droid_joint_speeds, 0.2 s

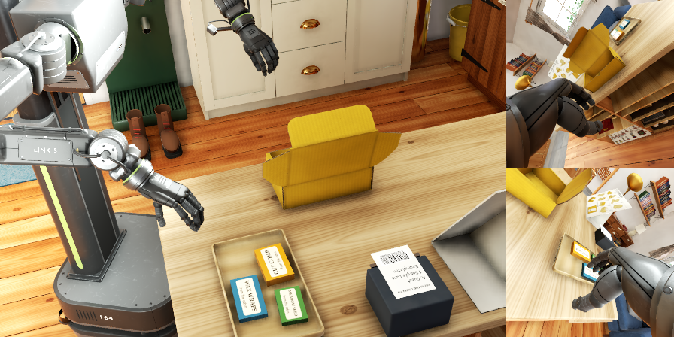R joints 75 101 -86 116 65 -40 22, 439 -476 121, 11 -13 -99, 99 5 10, 62, tips 13 2 105, 18 76 105, 4 76 105, -11 77 102, -23 78 91. L joints 68 51 -69 122 55 -56 20, 505 85 156, 27 -5 -96, -61 76 -21, 31, tips 12 -17 104, 18 -60 105, 3 -61 105, -11 -61 102, -23 -62 92. Torso joints 672. Base. Camera 793 -1251 896, -19 76 -62, 98 19 -7

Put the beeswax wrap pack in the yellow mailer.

[0.00, 0.00, 0.00, 0.01, 0.00, 0.00, 0.01, 0.24, 0.000, 0.000, 0.000, 0.000, 0.000, 0.000, 0.000, 0.000, 0.000, 0.000, 0.000, 0.000, 0.000, 0.000, 0.000, 0.00, 0.01, 0.00, 0.01, 0.00, 0.00, 0.00, 0.63, 0.000, 0.000, 0.000, 0.000, 0.000, 0.000, 0.000, 0.000, 0.000, 0.000, 0.000, 0.000, 0.000, 0.000, 0.000, 0.000, -0.083, -0.251, 0.48]
